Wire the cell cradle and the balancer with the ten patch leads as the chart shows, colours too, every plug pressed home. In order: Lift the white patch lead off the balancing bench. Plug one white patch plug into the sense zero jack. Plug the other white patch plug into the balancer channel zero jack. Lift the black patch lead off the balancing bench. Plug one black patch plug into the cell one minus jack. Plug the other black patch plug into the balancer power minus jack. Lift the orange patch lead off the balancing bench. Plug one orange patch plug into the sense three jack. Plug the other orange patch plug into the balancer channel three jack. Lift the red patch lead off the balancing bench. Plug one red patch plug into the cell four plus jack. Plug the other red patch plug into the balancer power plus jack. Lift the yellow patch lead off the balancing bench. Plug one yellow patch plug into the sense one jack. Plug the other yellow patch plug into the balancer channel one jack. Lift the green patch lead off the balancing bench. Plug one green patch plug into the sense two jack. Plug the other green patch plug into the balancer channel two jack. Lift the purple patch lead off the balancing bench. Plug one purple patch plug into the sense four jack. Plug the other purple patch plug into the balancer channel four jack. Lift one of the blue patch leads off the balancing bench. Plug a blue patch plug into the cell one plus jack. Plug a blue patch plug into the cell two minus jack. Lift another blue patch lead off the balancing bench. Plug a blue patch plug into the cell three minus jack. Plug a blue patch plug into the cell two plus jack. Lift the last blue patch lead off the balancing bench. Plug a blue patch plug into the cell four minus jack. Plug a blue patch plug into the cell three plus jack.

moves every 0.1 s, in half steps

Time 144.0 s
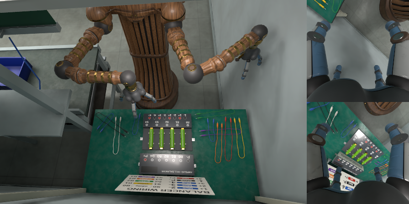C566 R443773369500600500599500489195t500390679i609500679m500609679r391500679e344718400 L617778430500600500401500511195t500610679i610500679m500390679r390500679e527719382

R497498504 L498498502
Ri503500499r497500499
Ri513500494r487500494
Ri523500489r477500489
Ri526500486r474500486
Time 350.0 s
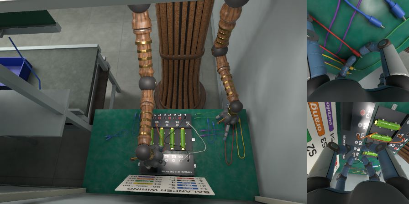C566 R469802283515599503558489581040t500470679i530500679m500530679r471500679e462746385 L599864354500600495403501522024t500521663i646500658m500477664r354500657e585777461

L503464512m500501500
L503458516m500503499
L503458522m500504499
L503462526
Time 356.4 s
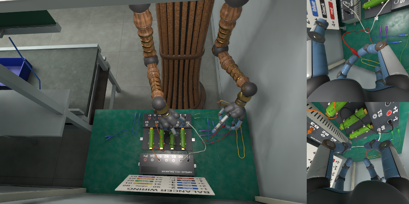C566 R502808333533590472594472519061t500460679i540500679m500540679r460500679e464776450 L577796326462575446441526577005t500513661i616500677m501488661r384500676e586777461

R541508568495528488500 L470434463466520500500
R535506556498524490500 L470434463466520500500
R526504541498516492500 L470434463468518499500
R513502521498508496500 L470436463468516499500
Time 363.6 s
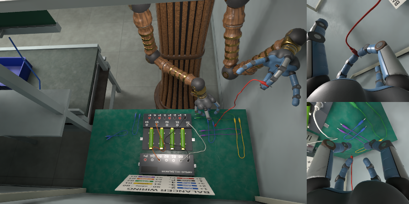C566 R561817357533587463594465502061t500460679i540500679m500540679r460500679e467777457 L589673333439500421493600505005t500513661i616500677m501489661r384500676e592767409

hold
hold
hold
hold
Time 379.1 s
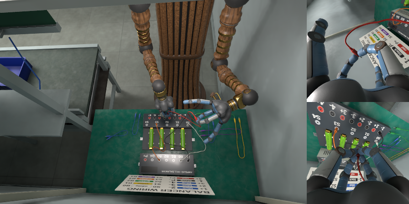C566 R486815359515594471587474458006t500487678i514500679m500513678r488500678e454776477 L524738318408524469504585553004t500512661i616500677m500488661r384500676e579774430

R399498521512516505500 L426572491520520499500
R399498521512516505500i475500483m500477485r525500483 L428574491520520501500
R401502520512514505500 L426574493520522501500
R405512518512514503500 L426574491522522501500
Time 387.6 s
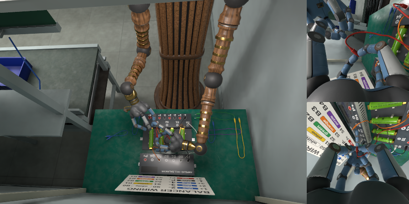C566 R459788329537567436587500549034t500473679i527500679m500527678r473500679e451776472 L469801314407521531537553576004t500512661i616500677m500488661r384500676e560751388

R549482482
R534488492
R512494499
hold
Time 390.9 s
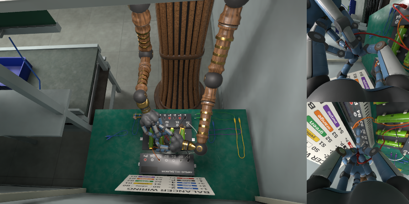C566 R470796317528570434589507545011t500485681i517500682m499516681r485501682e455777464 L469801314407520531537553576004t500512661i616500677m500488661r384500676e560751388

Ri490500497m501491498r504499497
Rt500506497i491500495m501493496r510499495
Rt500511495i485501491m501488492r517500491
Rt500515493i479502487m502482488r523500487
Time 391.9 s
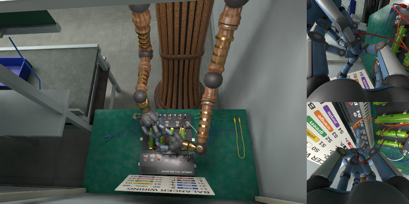C566 R470797317527570434589507545007t500487679i515500681m498514680r487502681e455777464 L469801314407521531537553576004t500512661i616500677m501488661r384500676e560751388

Rt500519489i470500480m502473482r529497481 Lt500500501m500501500
Lt500501500m500499500
Ri470500480m503473482r529497481 Lt500502500m500499500
Ri473503483 Lt500503499m500498499
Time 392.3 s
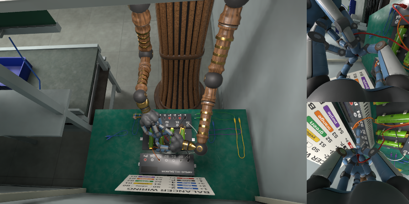C566 R470797317527570434589507545006t500488679i513498680m499513680r487502680e455777464 L470801314407520531537553576007t500513661i616500677m500487661r384500676e560751388

Lt500503500i502500499m500497500r498500499
Lt500506501i514500493m500493501r487500494
Lt500507502i517500490m500492502r483500491
Lt500508503i521500487m500492503r480500488
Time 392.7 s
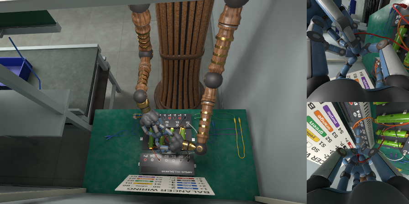C566 R470797318528570435589507545006t500488679i513499680m499513680r488502680e455777464 L470801314407520531537553576015t500518660i627500672m500483661r374500672e560751388

Lt500507504i516500488m500493503r483500488
Ri473504483m501472482r528495482 L506496504i516500488m500497502r488500491
L520492499t500500501i519500484m500501500r492500494
L530488495t500497499i520500483
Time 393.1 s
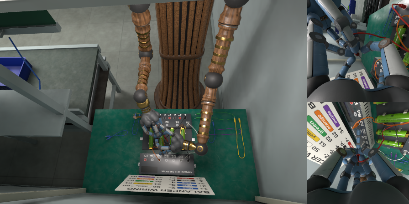C566 R470796317527570434589508545006t500488679i513499680m499513680r488501680e455777464 L471801313407521530537553576027t500524664i632500669m500477663r356500660e560752388

L534484492i520500482m500502500r498500498
L540474490i518499483
Rt500516490i477504485m501476484r525495484 L548462488t500499500i510499490m500501500r499500499
Rt500513492i481504488m500479487r521495487 L546466488502498500500i503500497r496500496
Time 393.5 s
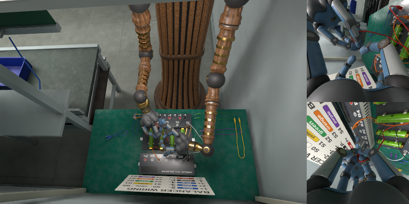C566 R470797317528570434589507545006t500488679i513499680m499513680r488501680e455777464 L480796310407521530537553576022t500521663i648500656m500479663r358500661e564753388

L530484493508492496500i501500500
R496500496504498502500 L518500495512484491500i499500500
R489502486508494506500t500514492 L522504493516478489500i499500501r497500497
R481506473514488507500 L530506491518474489500i499500501r497500497
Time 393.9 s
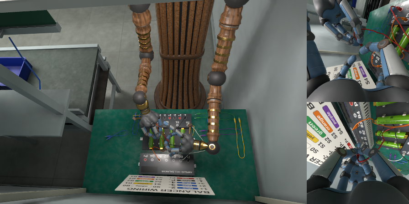C566 R469797316528573437588508547006t500487679i513499680m499513680r487501680e457777460 L485795308406525522531544584022t500521663i647500656m500479663r357500660e567758395

R472512461521484511500 L536508490517470487500
R470514455525482513500t499516491i479504487m501477485r524495485 L538512492517470487500
R466512453527482513500t499517490i476504485m501474483r526496483 L540512492517472487500r497500497
R466512453527482513500t499519488i474504483m501472481r529496481 L544512494519472487500
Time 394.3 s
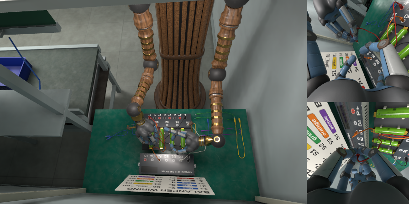C566 R462801306529584455580505560006t500488679i513500680m499513680r487501680e465774435 L493798305406533504515529595022t500521663i646500658m500479663r358500661e570765406

R466512453527482515500t499519488e530456373 L548514498519472487500
R466512453527482515500t499519488 L550518500517472487500r497500497
R468512453527482515500 L554518502517472487500
R466512453525482517500 L556518503517472487500r497500497
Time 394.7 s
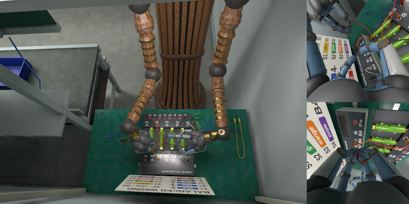C566 R454805296526594477570498572006t500488679i513500680m499513680r487501680e469763409 L505802303411544489495514599022t500521663i646500658m500479663r360500662e574769415

R466512451525482517500 L558518505517472487500r497500497
R468522455525482515500 L562520509517472485500r497500497
R470538459521484513500 L565522511517472485500r493500494
R479554473514490509500 L567520515519472487500
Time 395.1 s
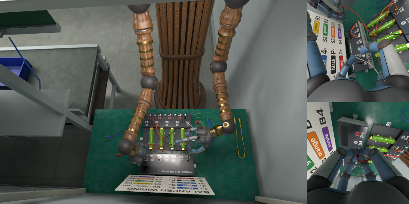C566 R447812286518598499559490580006t500488679i513500680m499513680r487501680e463748387 L519808304420556478474502597022t500521663i646500658m500479663r361500663e577773425

R490564490506496506500 L569520517519472487500r492500493
R498566500500498504500 L573520521517474485500r497500497
R502560504 L575518525517474485500
R504540504 L575518529519472485500
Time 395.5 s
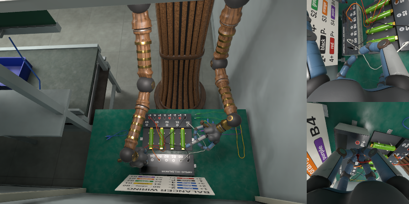C566 R445826285516599504557487581006t500488679i513500680m499513680r487501680e460744383 L536813308432567470453492588022t500521663i646500658m500479663r354500658e579775433

R502516502 L577520531519472485500
Rt499514492i482503489m501479487r522496487 L580518532517472485500
Rt499514492 L580518538519472485500
Rt499514492 L580516542519472485500
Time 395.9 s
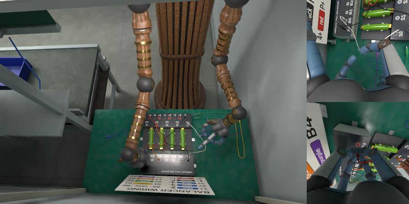C566 R445828285515599503557488581006t500488679i513500680m499513680r487500681e460745383 L555818315447579468434486574022t500521663i646500658m500479663r354500657e582776441

Rt499514492 L580514544519472485500
L582514550519472485500
L582510552519474485500
R500498504t499514492i482503490 L581510556519474485500
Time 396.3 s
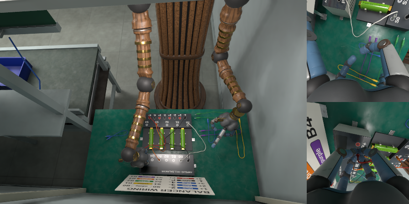C566 R445828285515599503558489581006t500487679i513500680m498513680r487500681e460745383 L574821325464588470418485555022t500521663i646500658m500479663r354500657e584777448

Rt499514492 L581508560519472485500
Rt499514492 L581506564519472485500
Rt499514492 L579502567519474485500
Rt499514492 L577502569519474485500
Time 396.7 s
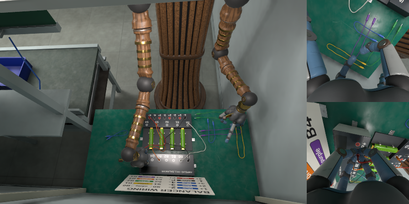C566 R445828285515599503558489581006t500487679i513500680m499513680r487500681e460745384 L593823339479595477407488534022t500521663i646500658m500479663r354500657e585777456

Rt499514492 L575500571521474485500
Rt498514492i482502489r522497487 L573502573521474485500
Rt498514492 L571506575519474485500
Rt498514492 L561526569517476487500
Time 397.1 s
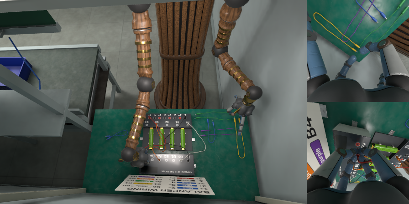C566 R445828285515599503558489581006t500487679i513500680m498513680r487500681e460745384 L610824356494599488401495512022t500521663i646500658m500479663r354500657e585777462

Rt498514492m502479487 L546558554514482489500
Rt498514492 L530584535510488494500
Rt498514492 L513596515
Rt498514492 L502588506
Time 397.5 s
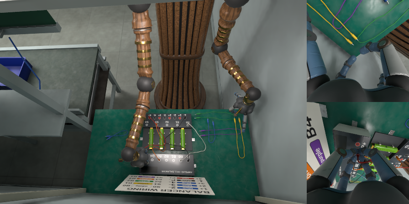C566 R445828285515599503558489581006t500487679i513500680m499513680r487500681e460745384 L618841364499600495400499502022t500521663i646500658m500479663r354500657e585777466

Rt498515492i483502490 L498570502
Rt498515492 L496544502
Rt498515492 L496516502
Rt498515491 L498502502
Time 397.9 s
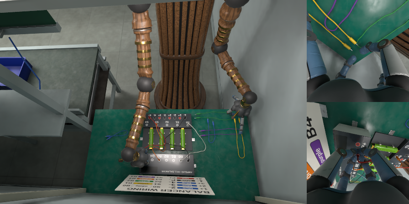C566 R445828285515599503558489581006t500488680i513500680m499513680r487500681e460745384 L618852364499600495400500502022t500521663i646500658m500479663r354500657e585777467

Rt498515491
Rt498515491
Rt498515491
Rt498515491
R498498502t498515491 L498498502
R496498502t498515491
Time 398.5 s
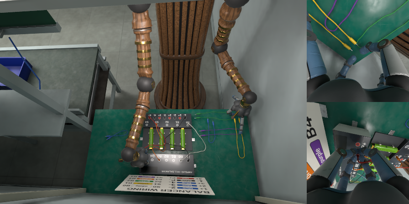C566 R445828285515599503558489581006t500488680i513500680m499513680r487500681e460745383 L618852364500600495400500502022t500521663i646500658m500479663r354500657e585777467

Rt498515491
Rt498515491
Rt498515491
R500500502t498515491
R502508502498500504500t498515491
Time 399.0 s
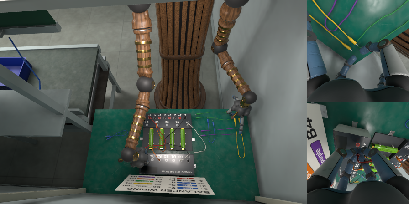C566 R445828285515599503558489581006t500488680i513500680m499513680r487500681e459744383 L618852364500600495400500502022t500521663i646500658m500479663r354500657e585777467

R502516504498500508500t498515491
R500512504t498515491
R500504502t498515491
Rt498515491
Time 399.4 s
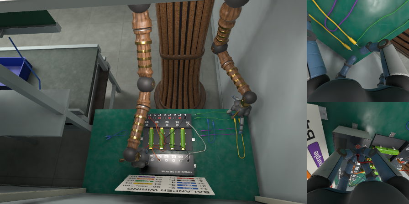C566 R445831284512599502558491581006t500488680i513500680m499513680r487500681e460745384 L618852364499600495400500502022t500521663i646500658m500479663r354500657e585777467

R500498504t498515491
R500498504t498515491
R500504504t498515491i484502491
R500508504t498515491
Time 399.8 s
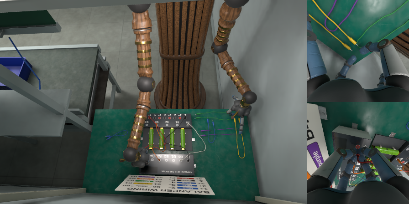C566 R445832285512599502558491581006t500488680i513500680m499513680r487500681e460745384 L618852364499600495400500502022t500521663i646500658m500479663r354500657e585777467

R500508504t498515491
R500506502t498515491r522498487
R498506502t498515491
R498506502t498515491
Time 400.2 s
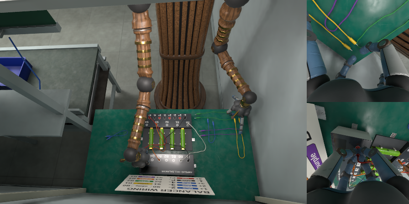C566 R445834285512599502558491581006t500488680i513500680m499513680r487501681e459745384 L618852364499600495400500502022t500521663i646500658m500479663r354500657e585777467

Rt498515491m502478486
Rt497517490i481502489m501476484r525497485
Rt497518489i479502487m501473483r527497483
Rt497520487i476502485m501471480r529497481
R500502504t497522485i473502482m501468477r533497477
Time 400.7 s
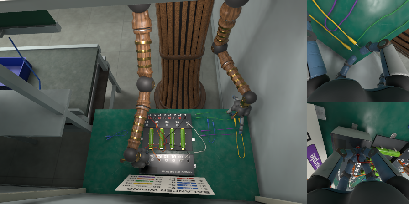C566 R445834285512599502558491581005t500488679i513500680m499513680r488501680e459745383 L618852364499600495400500502022t500521663i646500658m500479663r354500657e585777467

R500506504t497524483i470501479m501465474r536497474
R500510504t497525483i469501478m502464473
R500512504t497524484i469501479
R500512504t497524484
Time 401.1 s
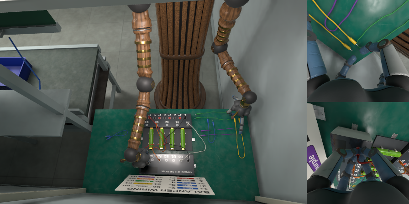C566 R445835284512599502558491581005t500488679i512500680m498513679r488501680e459744383 L618852364499600495400500502022t500521663i646500658m500479663r354500657e585777467

R498516504t497524484
R498518504t497524484
R500516506t497524484
Rt497524484
